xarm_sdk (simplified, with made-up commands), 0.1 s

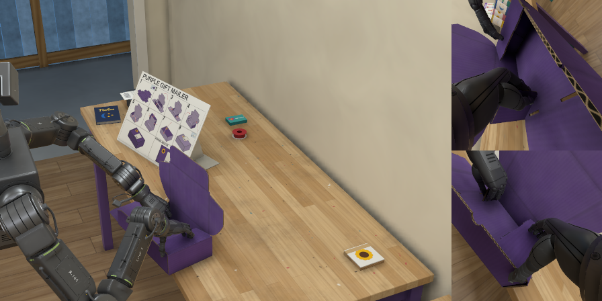R 488 -68 855, 11 3 -99, 87 48 11, 81, tips 12 -11 102, 17 92 101, 1 95 102, -11 94 101, -24 90 84. L 510 119 800, 32 16 -93, -46 89 -1, 0, tips 12 -35 104, 18 -45 106, 6 -43 104, -10 -41 100, -22 -39 91. Base. Camera -16 -1617 2118, 35 79 -50, 92 -40 0
right.set_servo_cartesian([488.1, -68.1, 854.8, 173.7, 1.5, 118.4])
right.set_gripper_position(850)
right.move_thumb(11.8, -10.8, 102.1)
right.move_index(16.9, 91.9, 101.4)
right.move_middle(1.4, 95.2, 101.6)
right.move_ring(-11.3, 93.7, 100.6)
right.move_little(-23.5, 90.0, 84.1)
left.set_servo_cartesian([510.0, 119.2, 800.1, -179.6, 20.8, -152.4])
left.set_gripper_position(0)
left.move_thumb(11.6, -34.9, 103.9)
left.move_index(17.9, -45.1, 105.7)
left.move_middle(5.7, -43.0, 104.3)
left.move_ring(-10.4, -41.2, 100.4)
left.move_little(-22.5, -39.5, 91.4)
base.move(0.0, 0.0, 0.0)

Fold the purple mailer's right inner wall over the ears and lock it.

right.set_servo_cartesian([488.8, -68.7, 846.6, 180.3, 5.2, 121.3])
right.move_thumb(12.8, -12.8, 101.1)
right.move_index(17.9, 96.9, 99.4)
right.move_middle(3.1, 92.3, 103.3)
right.move_ring(-10.9, 92.2, 101.2)
right.move_little(-23.6, 89.5, 84.1)
left.set_servo_cartesian([508.3, 119.2, 786.5, -180.2, 20.0, -152.8])
left.move_thumb(17.9, -70.4, 81.8)
left.move_index(15.3, -22.7, 93.8)
left.move_middle(4.0, -34.0, 100.1)
left.move_ring(-10.2, -40.0, 99.8)
left.move_little(-23.0, -39.8, 91.1)
base.move(0.1, -0.1, 0.0)
